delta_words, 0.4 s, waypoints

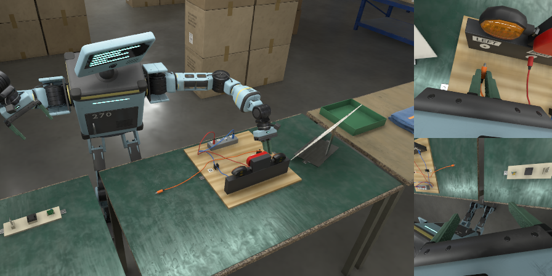R -620 732 1054, 39 91 10, -68 37 -63, 110. L 352 1017 1308, 22 87 -44, -89 -1 -46, 10. Base. Camera 1897, 3 58 81, 100 -4 0

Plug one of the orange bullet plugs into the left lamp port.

R right 0 L right 21 down 18 near 28 ccw 1 close 10 B500500500
